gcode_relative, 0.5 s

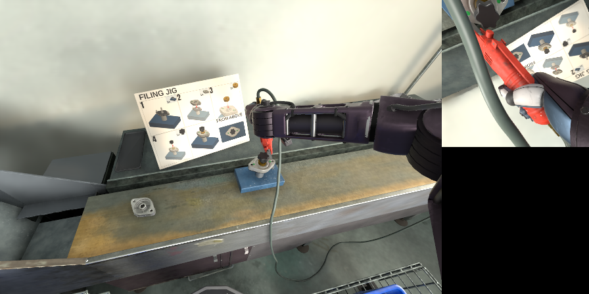R 639 70 259, 97 -25 -6, 15 75 -65, 0, tips 46 49 81, 20 41 96, 6 20 70, -5 22 72, -16 22 69. Base. Head 22 45. Camera 129 29 578, 65 26 -71, 37 -93 0

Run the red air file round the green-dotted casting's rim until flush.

G91 G1 X-0.3 Y-1.1 Z0.8
